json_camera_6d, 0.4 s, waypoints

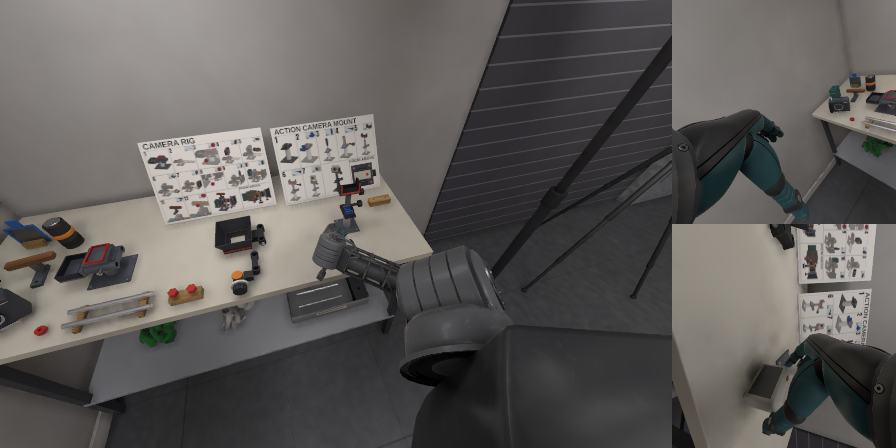R 33 61 871, 61 20 77, -58 -55 60, 58, tips 15 -3 124, 15 97 126, 6 43 74, -10 40 66. L -476 297 124, -12 57 82, 98 18 1, 96, tips 15 12 123, 21 -106 124, 4 -106 125, -13 -107 122. Base. Head -86 46. Camera 1571, 0 -69 -72
{"right": {"position": [0.033, 0.061, 0.871], "rotation": [-0.545, 0.809, 0.221, -0.578, -0.553, 0.600], "gripper": 0.058, "thumb": [0.015, -0.003, 0.124], "index": [0.015, 0.097, 0.126], "middle": [0.006, 0.043, 0.074], "ring": [-0.010, 0.040, 0.066]}, "left": {"position": [-0.476, 0.297, 0.124], "rotation": [0.141, -0.804, 0.578, 0.983, 0.183, 0.014], "gripper": 0.096, "thumb": [0.015, 0.012, 0.123], "index": [0.021, -0.106, 0.124], "middle": [0.004, -0.106, 0.125], "ring": [-0.013, -0.107, 0.122]}, "base": [0.000, 0.000, 0.000], "head": [-1.500, 0.806]}

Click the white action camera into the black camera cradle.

{"right": {"position": [0.034, 0.031, 0.835], "rotation": [-0.642, 0.764, 0.072, -0.586, -0.548, 0.597], "gripper": 0.059, "thumb": [0.015, -0.004, 0.124], "index": [0.015, 0.098, 0.126], "middle": [0.006, 0.043, 0.074], "ring": [-0.010, 0.040, 0.066]}, "left": {"position": [-0.476, 0.297, 0.124], "rotation": [0.141, -0.804, 0.578, 0.983, 0.183, 0.014], "gripper": 0.096, "thumb": [0.015, 0.012, 0.123], "index": [0.021, -0.106, 0.124], "middle": [0.004, -0.106, 0.125], "ring": [-0.013, -0.107, 0.122]}, "base": [0.000, 0.000, 0.000], "head": [-1.497, 0.806]}
